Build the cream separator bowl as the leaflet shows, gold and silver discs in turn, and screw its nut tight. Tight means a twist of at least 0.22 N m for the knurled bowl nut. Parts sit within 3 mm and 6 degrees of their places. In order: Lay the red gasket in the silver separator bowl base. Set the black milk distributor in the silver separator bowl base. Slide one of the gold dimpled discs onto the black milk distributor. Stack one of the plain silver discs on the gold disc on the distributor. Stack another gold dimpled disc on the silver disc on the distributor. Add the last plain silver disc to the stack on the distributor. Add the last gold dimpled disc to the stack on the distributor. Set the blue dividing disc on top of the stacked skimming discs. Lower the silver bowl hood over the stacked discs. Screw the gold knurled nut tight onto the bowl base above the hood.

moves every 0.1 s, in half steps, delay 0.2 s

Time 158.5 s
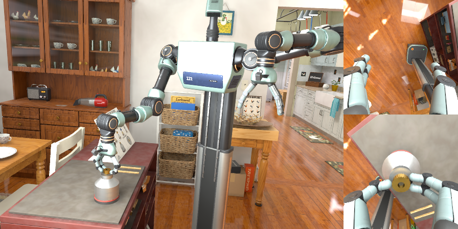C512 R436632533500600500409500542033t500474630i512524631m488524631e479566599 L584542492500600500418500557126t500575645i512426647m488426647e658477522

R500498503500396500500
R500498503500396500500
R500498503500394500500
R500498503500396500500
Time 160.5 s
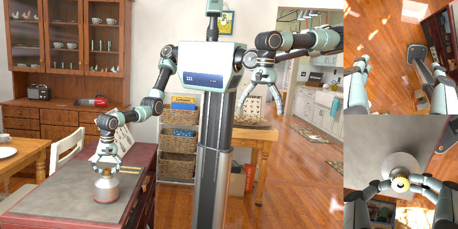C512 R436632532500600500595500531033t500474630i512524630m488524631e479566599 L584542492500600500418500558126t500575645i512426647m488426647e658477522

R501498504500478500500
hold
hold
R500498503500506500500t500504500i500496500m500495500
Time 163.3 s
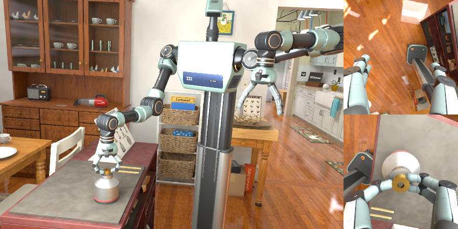C512 R436633533500600500401500485025t500477630i512519631m488519631e479566599 L584542492500600500418500558126t500575645i512426647m488426647e658477522

R501500502500606500500
R500498503500606500500
R500498503500608500500
R500498503500608500500
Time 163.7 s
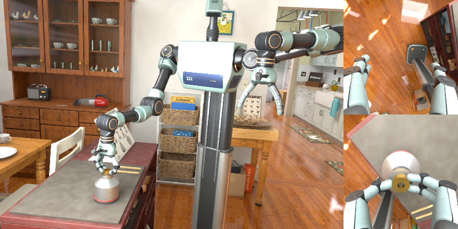C512 R436633533500600500421500561025t500478630i512519631m488519631e479566599 L584542492500600500418500557126t500575645i512426647m488426647e658477522

R500498503500608500500
R500498503500608500500
R500498503500600500500
R501498502500564500500
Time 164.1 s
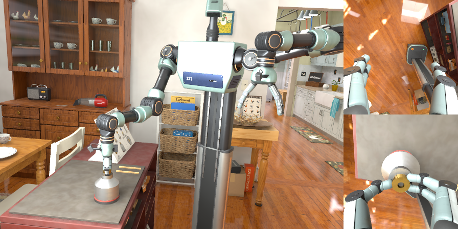C512 R436633532500600500490500599025t500478630i512519631m488519631e479566599 L584542492500600500418500557126t500575645i512426647m488426647e658477522

R501498502500524500500
hold
hold
hold
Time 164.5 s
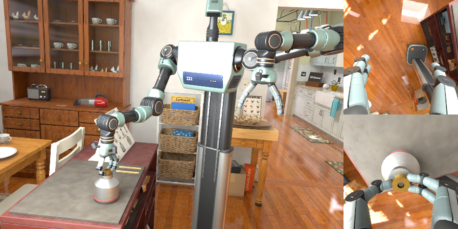C512 R436633532500600500537500593025t500477630i512519631m488519631e479566599 L584542492500600500418500557126t500575645i512426647m488426647e658477522

hold
R500498503500496500500t500504498i500497498m500496498
R500498503500486500500t500499500i500499500m500499500
R500498503500452500500t500498500i500501500m500501500
R500498503500418500500t500497500i500503500m500503500
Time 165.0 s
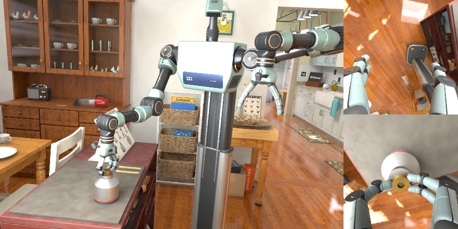C512 R436633532500600500536500593025t500477630i512520631m488519631e479566599 L584542492500600500418500558126t500575645i512426647m488426647e658477522

R500500503500402500500t500497500i500503500m500504500
R500500503500396500500
R500498503500394500500t500499500i500502500
R501498504498394501500m500502500
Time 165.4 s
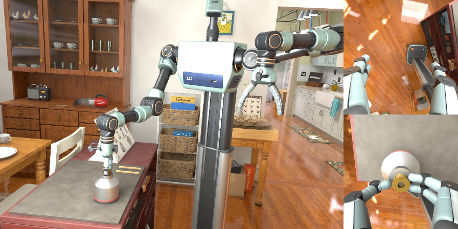C512 R436633532500600500485500599031t500474630i512523631m488522631e479566599 L584542492500600500418500557126t500575645i512426647m488426647e658477522

R501498504498396501500t500501500
R501498504500394500500
R500498503500396500500
R500498503500398500500
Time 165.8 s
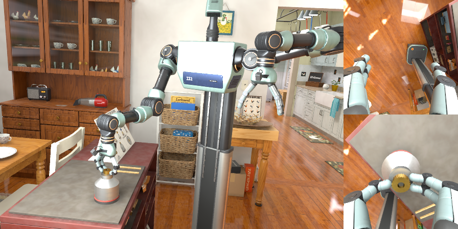C512 R436633533500600500414500551034t500474630i512524631m488525631e479566600 L584542492500600500418500557126t500575645i512426647m488426647e658477522

R500498503500394500500
R498498501500396500500
R500498503500398500500
R500498503500396500500
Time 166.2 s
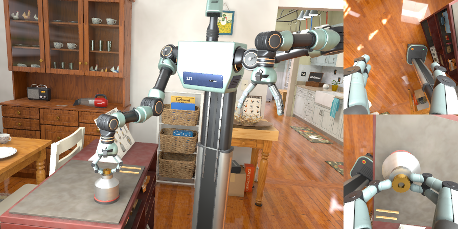C512 R436633533500600500403500476034t500474630i512524631m488525631e479566599 L584542492500600500418500558126t500575645i512426647m488426647e658477522

R501498504499396498500
R500498503499398498500
R500500503500398500500
R500498503500396500500
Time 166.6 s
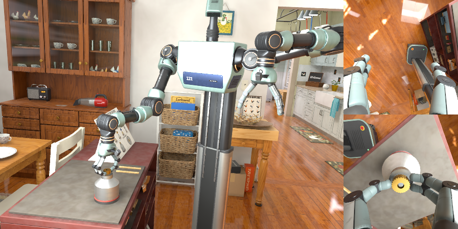C512 R436633533500600500448500415034t500474630i512524631m488525631e479566599 L584542492500600500418500557126t500575645i512426647m488426647e658477522

R500498503500394500500
R500498503500396500500
R500498503500396500500
R500498503500396500500
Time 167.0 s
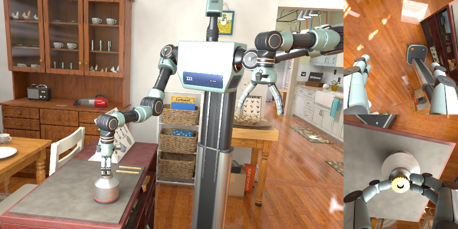C512 R436633532500600500514500401034t500474630i512524631m488525631e479566599 L584542492500600500418500558126t500575645i512426647m488426647e658477522

R500498503498398501500
R500498503498394501500
R501500504500398500500
R500498503500396500500
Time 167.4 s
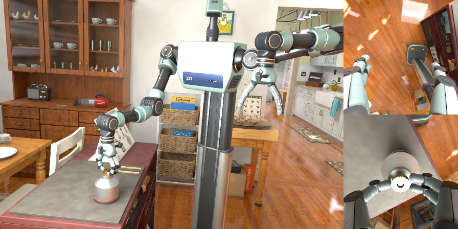C512 R436633532500600500585500447034t500474630i512524631m488525631e479566599 L584542492500600500418500558126t500575645i512426647m488426647e658477522

R500498503500396500500
R500498503500396500500
R500498503500398500500
R500498503500404500500
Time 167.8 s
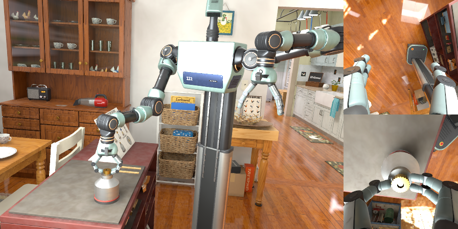C512 R436633533500600500597500522034t500474630i512524631m488525631e479566599 L584542492500600500418500558126t500575645i512426647m488426647e658477522

R500498503500438500500
hold
hold
hold
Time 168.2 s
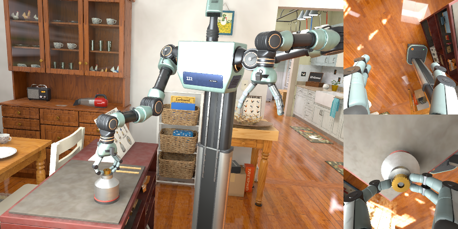C512 R436633532500600500571500571034t500474630i512524631m488525631e479566599 L584542492500600500418500557126t500575645i512426647m488426647e658477522

R501500504500504500500t500506500i500495500m500494500
R501500504500510500500
R500498503500526500500t500502500i500495500m500494500
R501498504500542500500t500498499i500499499m500497499
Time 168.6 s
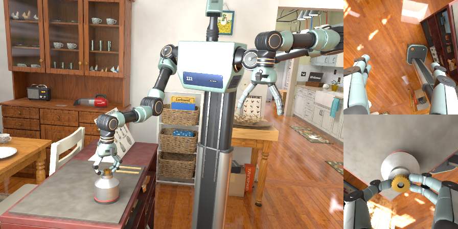C512 R436633532500600500572500569029t500476630i512522631m488522631e479566599 L584542492500600500418500557126t500575645i512426647m488426647e658477522

R501498504500566500500t500504497i500495497m500495497
R500498503500588500500t500511494i500491495m500491495
R500498503498598501500t500516492i500488495m500489494
R500498503498602501500
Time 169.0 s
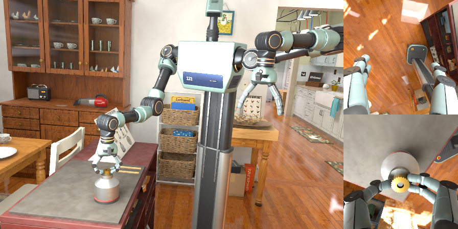C512 R436633533500600500590500544027t500476630i512520630m488520631e479566599 L584542492500600500418500557126t500575645i512426647m488426647e658477522

R502496503499602498500t500515493m500488495
R502496503499602498500i500488495
R501498502500600500500
R502498503500600500500t500515492
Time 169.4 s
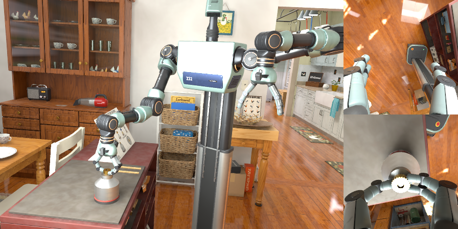C512 R436633532500600500592500462024t500478629i512519630m488519630e479566599 L584542492500600500418500558126t500575645i512426647m488426647e658477522

R502498503500602500500
R501498502500598500500
R501498502500588500500
R501498502500576500500
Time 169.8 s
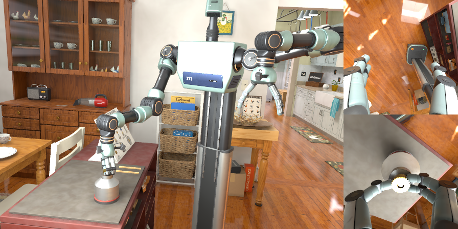C512 R436633533500600500542500409024t500478629i512519630m488519630e479566599 L584542492500600500418500558126t500575645i512426647m488426647e658477522

R501498502500564500500
R501496502500556500500
R501496502500548500500
R501498502500542500500
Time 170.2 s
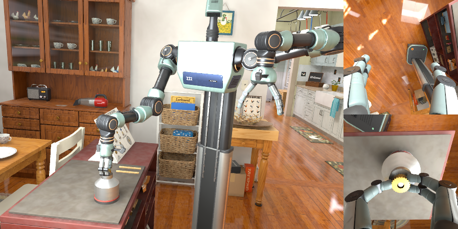C512 R436633533500600500495500400024t500478629i512519630m488519630e479566599 L584542492500600500418500558126t500575645i512426647m488426647e658477522

R501498502500540500500
R501496502498540501500
R501498502498540501500
R501498502500540500500
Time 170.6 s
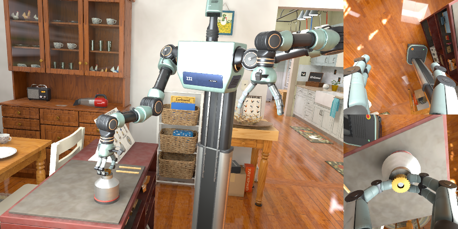C512 R436633533500600500462500407024t500478629i512519630m488519630e479566599 L584542492500600500418500557126t500575645i512426647m488426647e658477522

R501496502500540500500
R501498502500540500500
R501498502500540500500
R501496502500540500500
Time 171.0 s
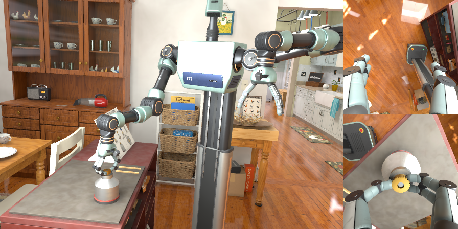C512 R436633533500600500436500423024t500478629i512519630m488519630e479566599 L584542492500600500418500557126t500575645i512426647m488426647e658477522

R501498502500538500500
R501498502500540500500
R501496502500540500500
R501498502500540500500
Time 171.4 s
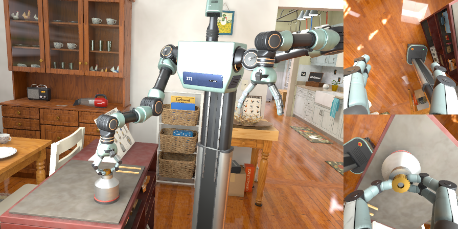C512 R436633533500600500414500449024t500478629i512519630m488519630e479566599 L584542492500600500418500558126t500575645i512426647m488426647e658477522

R501498502500540500500
R501496502500540500500
R501498502500540500500
R501498502500540500500
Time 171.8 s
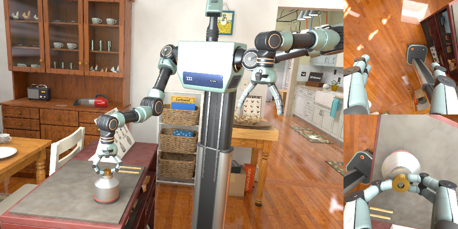C512 R436633533500600500403500477024t500478629i512519630m488519630e479566599 L584542492500600500418500558126t500575645i512426647m488426647e658477522

R501496502500540500500
R501498502500540500500
R501498502500540500500
R501498502500540500500
